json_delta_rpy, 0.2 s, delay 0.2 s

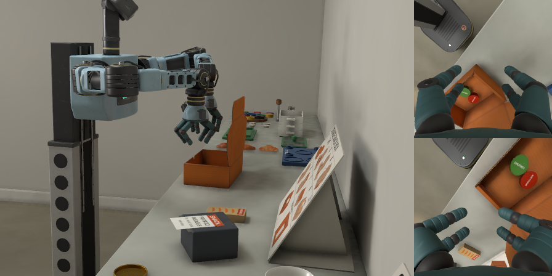R 424 -151 152, 0 1 -100, 70 71 1, 45, tips 19 -31 115, 19 30 114, -19 31 115, -19 -31 114. L 383 148 152, 0 0 -100, 70 71 0, 72, tips 19 44 131, 19 -44 131, -19 -44 131, -19 44 131. Base. Camera 856 -1765 502, -23 95 -19, 97 24 2

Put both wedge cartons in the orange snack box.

{"right": {"position": {"x": 15.1, "y": -45.1, "z": 0.8}, "rotation": {"roll": 0.0, "pitch": 0.1, "yaw": -12.5}}, "left": {"position": {"x": -7.5, "y": -11.7, "z": -0.1}, "rotation": {"roll": 0.1, "pitch": -0.1, "yaw": -8.1}}}
